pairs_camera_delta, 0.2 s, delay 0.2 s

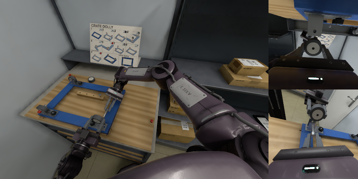R -166 120 622, -41 89 -19, -88 -44 -15, 16. L -198 164 536, 24 -67 70, -97 -18 16, 58. Base. Camera 641, 0 -68 -74

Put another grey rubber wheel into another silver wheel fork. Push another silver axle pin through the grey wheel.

R: position x=+0 y=+0 z=+0 grip=-16 | L: position x=+0 y=+5 z=+6 grip=-10 | base forward=+0 left=+0 turn_left=+0.0
